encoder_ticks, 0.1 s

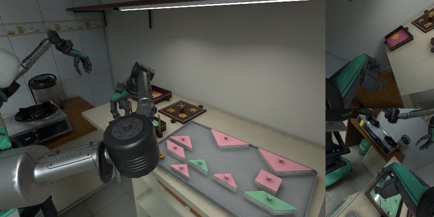R joints 111 39 -88 92 129 -77 -56, 473 -44 156, -2 0 -100, -32 95 0, 18, tips 15 30 124, 24 64 126, 6 63 126, -9 40 66, -22 39 60. L joints 78 72 -30 99 69 -94 25, 533 424 244, 1 -1 -100, -99 -16 -1, 36, tips 15 -22 125, 21 -72 126, 4 -73 125, -12 -73 122, -27 -75 109. Torso joints 186. Base. Camera 156 -640 529, 60 66 -46, 73 -68 -3
3313,2490,1048,3093,3516,1170,1415,18,15,30,124,24,64,126,6,63,126,-9,40,66,-22,39,60,2931,2865,1706,3170,2835,977,2331,36,15,-22,125,21,-72,126,4,-73,125,-12,-73,122,-27,-75,109,186,0,0,2048

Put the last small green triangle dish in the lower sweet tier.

3324,2532,1050,3105,3506,1180,1459,23,15,27,124,24,66,126,6,66,126,-10,40,65,-21,39,59,2931,2864,1705,3171,2835,975,2332,36,15,-22,124,21,-72,126,4,-73,125,-12,-73,122,-27,-75,109,186,0,0,2048
